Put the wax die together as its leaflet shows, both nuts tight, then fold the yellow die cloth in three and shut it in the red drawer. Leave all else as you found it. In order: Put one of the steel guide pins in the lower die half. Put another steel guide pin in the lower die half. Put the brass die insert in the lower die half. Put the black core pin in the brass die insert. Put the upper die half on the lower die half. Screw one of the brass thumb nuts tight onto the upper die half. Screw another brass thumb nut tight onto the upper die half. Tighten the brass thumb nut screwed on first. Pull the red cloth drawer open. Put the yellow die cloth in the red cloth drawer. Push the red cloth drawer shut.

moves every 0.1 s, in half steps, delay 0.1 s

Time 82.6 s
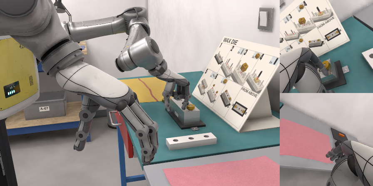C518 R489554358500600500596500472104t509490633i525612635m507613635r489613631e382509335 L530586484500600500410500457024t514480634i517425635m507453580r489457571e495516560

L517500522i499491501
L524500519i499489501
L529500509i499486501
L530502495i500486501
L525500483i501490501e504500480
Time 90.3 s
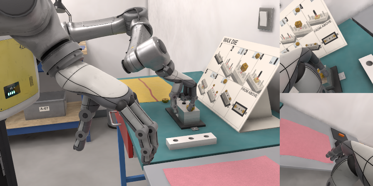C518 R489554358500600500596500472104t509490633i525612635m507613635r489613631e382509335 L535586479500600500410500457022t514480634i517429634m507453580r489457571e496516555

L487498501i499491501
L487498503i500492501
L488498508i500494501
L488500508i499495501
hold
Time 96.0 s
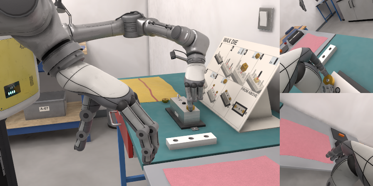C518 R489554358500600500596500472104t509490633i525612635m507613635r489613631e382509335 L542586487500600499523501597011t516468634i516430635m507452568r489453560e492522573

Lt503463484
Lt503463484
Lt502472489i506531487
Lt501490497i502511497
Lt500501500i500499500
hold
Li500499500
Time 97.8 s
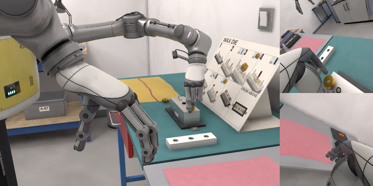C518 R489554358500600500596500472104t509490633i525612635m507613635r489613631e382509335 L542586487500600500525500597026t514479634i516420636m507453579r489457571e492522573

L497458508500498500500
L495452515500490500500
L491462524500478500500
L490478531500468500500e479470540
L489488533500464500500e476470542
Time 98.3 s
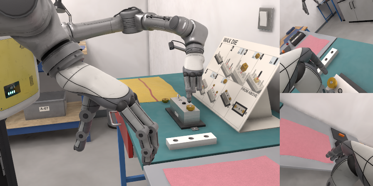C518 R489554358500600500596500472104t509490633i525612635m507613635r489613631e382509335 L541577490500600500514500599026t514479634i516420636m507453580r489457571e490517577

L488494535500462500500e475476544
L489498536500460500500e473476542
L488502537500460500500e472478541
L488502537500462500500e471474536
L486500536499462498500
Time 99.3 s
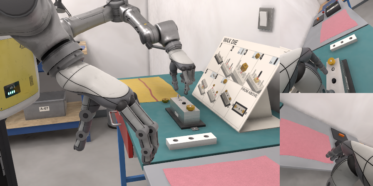C518 R489554358500600500596500472104t509490633i525612635m507613635r489613631e382509335 L536577509500600500443500582026t514479634i516420636m507453580r489457571e473504601

L488500537500460500500
L488502537500460500500
L488502537500460500500
L486502536500460500500
L486502536500460500500
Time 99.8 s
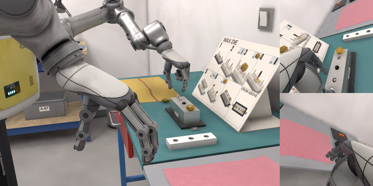C518 R489554358500600500596500472104t509490633i525612635m507613635r489613631e382509335 L533578519500600500417500556026t514479634i516420636m507453580r489457571e467506608

L488502535500462500500
L489502536500462500500
L488500537500460500500
L486500536501460502500e494496505
L488502537501462502500e496494501
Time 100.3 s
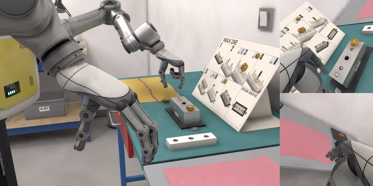C518 R489554358500600500596500472104t509490633i525612635m507613635r489613631e382509335 L530578528500600499403500523026t514479634i516420636m507453580r489457571e463507612

L488502535503462500500
L488500535502460499500
L488500535500460500500
L488502537501462502500
L488502535501462502500
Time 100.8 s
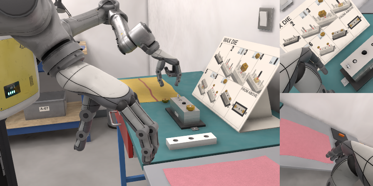C518 R489554358500600500596500472104t509490633i525612635m507613635r489613631e382509335 L528579537500600499401500487026t514479634i516420636m507453580r489457571e462507613

L488504532501460502500
L490508531501460502500
L490514528501462502500
L490528528501470502500
L490542525503480500500e512512495
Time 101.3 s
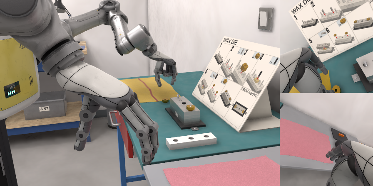C518 R489554358500600500596500472104t509490633i525612635m507613635r489613631e382509335 L525582545500600499411500455026t514479634i516420636m507453580r489457571e463509612

L493546517502490499500
L497542508500496500500
L497526503
hold
hold
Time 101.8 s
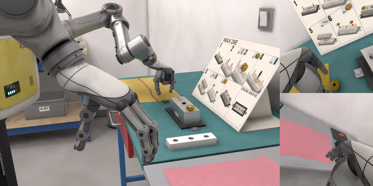C518 R489554358500600500596500472104t509490633i525612635m507613635r489613631e382509335 L525591547500600500413500451026t514479634i516420636m507453580r489457571e465512612

hold
hold
hold
L500498500
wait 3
L497512500
L497524500500498500500
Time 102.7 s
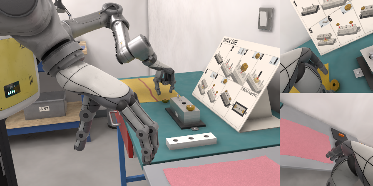C518 R489554358500600500596500472104t509490633i525612635m507613635r489613631e382509335 L525591547500600500413500451026t514479634i516420636m507453580r489457571e465512612

L498530501
L498530501500498500500
L498528501500496500500
L497522500
L497514500
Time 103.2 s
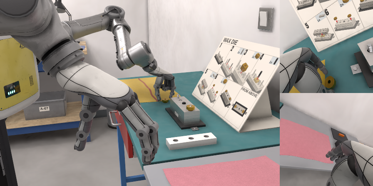C518 R489554358500600500596500472104t509490633i525612635m507613635r489613631e382509335 L525599547499600500414500449026t514479634i516420636m507453580r489457571e468517610

hold
hold
hold
Lt500497500i500504500
Lt501496500i500505500
Lt501496500i500505500
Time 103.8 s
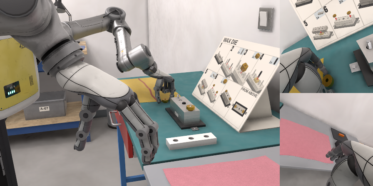C518 R489554358500600500596500472104t509490633i525612635m507613635r489613631e382509335 L525600547500600500414500449022t514476634i516423636m507453580r489457571e468517610

Lt501496500i500505500
Li500505500
Lt501497500i500506500
Lt501497501i500506500
Lt500497501i500506500
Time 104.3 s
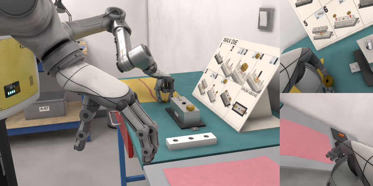C518 R489554358500600500596500472104t509490633i525612635m507613635r489613631e382509335 L525600547500600500414500449015t515472634i516429636m507453580r489457571e468517610

L498498501t500499500i500504499
Lt500494498i501507498m500500499r500500499
Lt501489497i502511497m500500496r500500497
Lt501488497i502511497
L498490501t501487497i501513497m500500497r500500497
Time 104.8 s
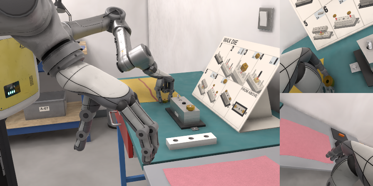C518 R489554358500600500596500472104t509490633i525612635m507613635r489613631e382509335 L525600547500600500414500449013t515472634i517431636m507453577r489457569e468517610

L498474501t501487497m500500497r500500497
L498452501t501487497m500500497r500500497e493474501
L497434500t501487497i502512496m500500497r500500497e489464502
L502418490t501487497m500500497r500499497e493460495
L510410472t501487497m500500497r500499497e507462483
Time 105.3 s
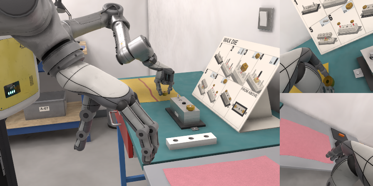C518 R489554358500600500596500472104t509490633i525612635m507613635r489613631e382509335 L525587547500600500414500449013t515472634i516432636m507453572r489456564e465510611

L520418445500502500500t501487497m500500497r500499497e531468459
L531442420t501487497m500500497r500499498e555480435
L537460406500502500500t501487497m500499498e566488421
L537470406500504500500t501487497m500499498r500498499e562492419
L529482427t501487497
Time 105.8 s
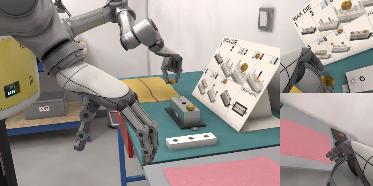C518 R489554358500600500596500472104t509490633i525612635m507613635r489613631e383509335 L533573526500600500413499450014t515471634i517432636m507452568r489454561e477504596

L515504457t501487497
L505512482t501487497
L502508496t501487497
Lt501487497
Lt501487497
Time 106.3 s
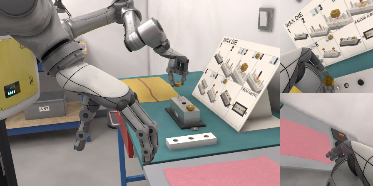C518 R489554358500600500596500472104t509490633i525612635m507613635r489613631e382509335 L536574520500600500413500451014t515471634i517432636m507452567r489453560e481506590

Lt501487497
L497502503t501487497
L497506503t501487497
L498510501t501487497
L498510501t501487497
L498510501t501487497
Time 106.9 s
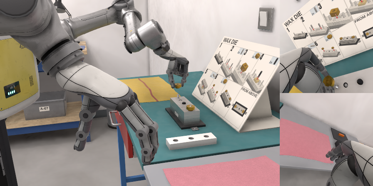C518 R489554358500600500596500472104t509490633i525612635m507613635r489613631e382509335 L536576520500600500413500451014t515471634i517432636m507452567r489453560e481507590

L498510501t501487497
L500510503t501487497
L500510503t501487497
L498510501t501487497
L498510501t501487497
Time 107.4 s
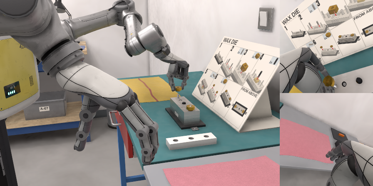C518 R489554358500600500596500472104t509490633i525612635m507613635r489613631e382509335 L536579520500600500413500451014t515471634i517432636m507452567r489453560e482509590

L498510501t501487497
L498510501t501487497
L498510501t501487497
L498508501t501487497
L498508501t501487497
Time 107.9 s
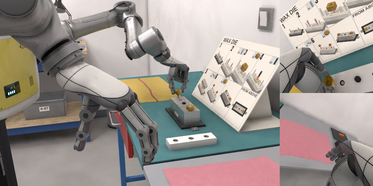C518 R489554358500600500596500472104t509490633i525612635m507613635r489613631e382509335 L536582520500600500413500451014t515471634i517432636m507452567r489453560e483510590

L498508501t501487497
L498508501t501487497
L498506501t501487497
L497508503t501487497
L497508503t501487497
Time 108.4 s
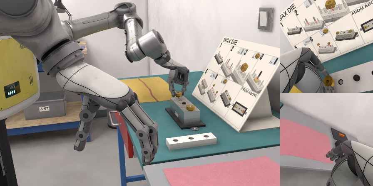C518 R489554358500600500596500472104t509490633i525612635m507613635r489613631e382509335 L536585520500600500413500451014t515471634i517432636m507452567r489453560e483512590

Lt501487497
L498500501t501487497
Lt501487497
Lt501487497
Lt500490498i501509498
L494500500t500496499i500504499
L489502496t500501500i500499500e503496492
L479502492
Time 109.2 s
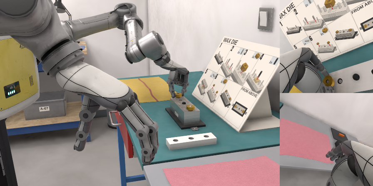C518 R489554358500600500596500472104t509490633i525612635m507613635r489613631e382509335 L536585520500600500413500451014t515471634i516430636m507452567r489453560e483512589

L470502487t500502500
L474502480t500502500i501504499
L486502475t499503500i501509498
L489502472t499506500i502510498m500501503r500501503
L483502472t499508500i502510498m500502507r500502506
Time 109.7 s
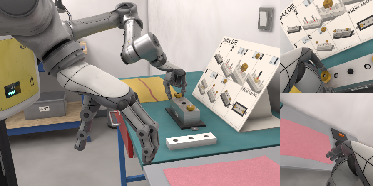C518 R489554358500600500596500472104t509490633i525612635m507613635r489613631e382509335 L532585516501600500413500451026t515474634i515413637m507452567r489453561e485512586

L476502479i502511497m500501509r500503507
L471500485t499502500i500513497r500502506
L469498498i499510498m500500505r500501504
L473498508m500500504r500500503
L478500514i499498501
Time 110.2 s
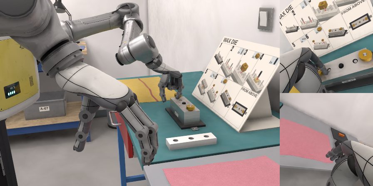C518 R489554358500600500596500472104t509490633i525612635m507613635r489613631e382509335 L526586512500600500413500451025t514480634i517425634m507453578r489457570e486512585

L483500520i499495502
L490498525i499494502
L497500530i499494501
L507500529i499492501e491496514
L514500528i499491501e491492514
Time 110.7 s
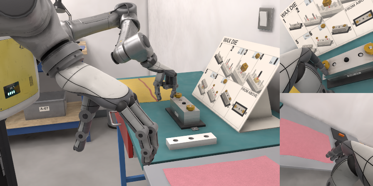C518 R489554358500600500596500472104t509490633i525612635m507613635r489613631e382509335 L524586516500600500413500451025t514480634i517425635m507453580r489457571e483512590

L523500520i499489501
L529502512500500500500i499487501
L531500499i500487501
L526498487i501491500
L520498480
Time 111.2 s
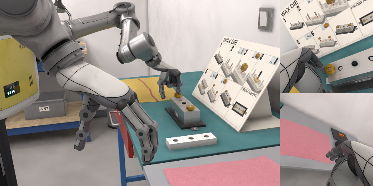C518 R489554358500600500596500472104t509490633i525612635m507613635r489613631e383509335 L529586520500600500413500451030t514480634i514414636m507453580r489457571e482511590

L510498478i501502500
L500496476i501505500
L493496477i501507500
L487498479i501509500
L480498483i501512499
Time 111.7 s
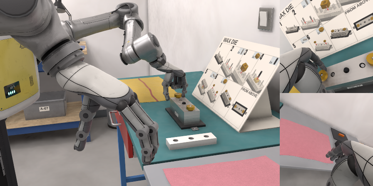C518 R489554358500600500596500472104t509490633i525612635m507613635r489613631e382509335 L531586514500600500413500451033t514480634i516408636m507453580r489457571e486512585

L472498490i500514499
L467498499i499515499
L471498512i499510499
L476500518i499504499
L486500523i499497500
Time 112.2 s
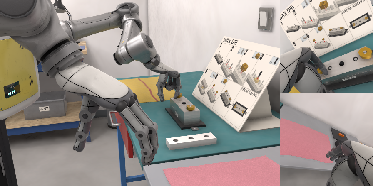C518 R489554358500600500596500472104t509490633i525612635m507613635r489613631e382509335 L525586512500600500413500451025t514480634i517425635m507453580r489457571e485512586

L491500526i499494501
L500500527e489494518
L508500527i499493501
L518502524i499492501
L524502519i499489501
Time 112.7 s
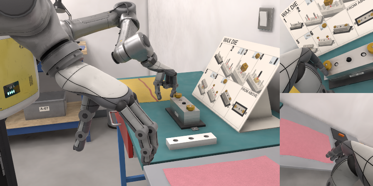C518 R489554358501600500596500472104t509490633i525612635m507613635r489613631e382509335 L524585518500600500413500451024t514480634i516426634m507453580r489457571e482511591

L528502507i500487502
L530500498i500486501
L526500485i501491501
L517498477i502498500
L506498476i502502500
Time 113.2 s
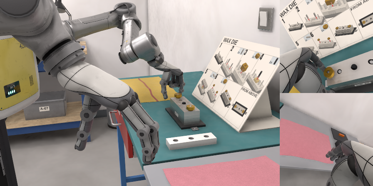C518 R489554358500600500596500472104t509490633i525612635m507613635r489613631e383509335 L531586518500600500413500451032t514480634i515410636m507453580r489457571e484512588

L497496476i501505500
L491498478i501507500
L484498479i500510499
L477498486i500512499
L472498493i499513499
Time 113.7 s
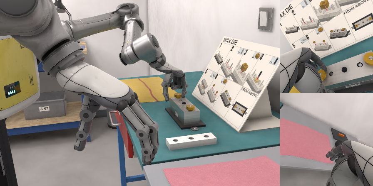C518 R489554358500600500596500472104t509490633i525612635m507613635r489613631e382509335 L530586512500600500413500451032t514480634i518410636m507453580r489457571e486512584

L469498504i499513499e499494498
L471498515
L477498523i498504499
L487500525i499498500
L496500525i499495501
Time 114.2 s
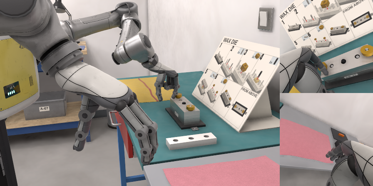C518 R489554358500600500596500472104t509490633i525612635m507613635r489613631e382509335 L524586514500600500413500451025t514480634i516424634m507453580r489457571e484511587

L501500526i500495501
L511500525i500493501
L520500523i500492501
L526500514i499489501
L531500505i499486502
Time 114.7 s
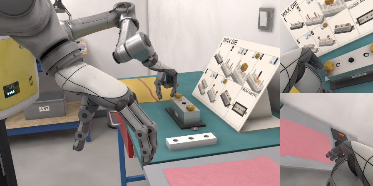C518 R488554358501600500596500472104t509490633i525612635m507613635r489613631e383509335 L525586520500600500413500451023t514480634i517428634m507453580r489457571e482511591

L530502492i500485501
L527500482i501489501
L512498484
L500496494i501502500
Li501504500
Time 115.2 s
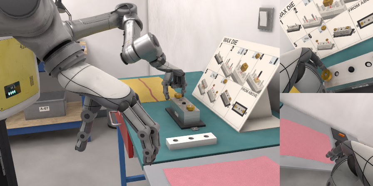C518 R489554358500600500596500472104t509490633i525612635m507613635r489613631e383509335 L532586517500600500413500451032t514480634i516410636m507453580r489457571e484512588

Li501507499
Li501508499
Li500510499
Li500510499
Li500511499
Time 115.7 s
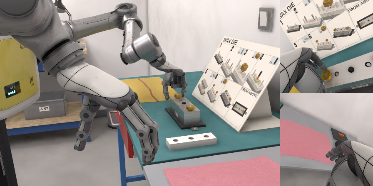C518 R489554358500600500596500472104t509490633i525612635m507613635r489613631e382509335 L532586518500600500413500451031t514480634i516412635m507453580r489457571e484512589

Li500512499
Li501513499
Li501515499
Li501515499
Li501516499
Li501517498
Li501517498
Li502518498
L495498494i502519498
L495498488i502519497
L495498486i502520497
